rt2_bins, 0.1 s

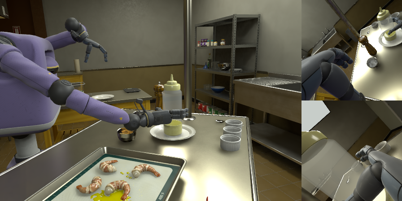R 710 -363 120, 74 67 -1, 67 -74 0, 83, tips 17 -31 90, 26 113 92, 7 113 92. L 411 -53 349, 0 0 -100, -100 0 0, 83, tips 17 11 104, 26 -92 107, 7 -92 107. Camera 365 -1234 387, 27 94 -23, 96 -28 -4

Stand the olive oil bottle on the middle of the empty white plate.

0 123 123 129 128 128 128 0 128 128 128 128 128 128 128 128 128 128 128 128 128 128 128 0 128 128 128 128 128 128 128 128 128
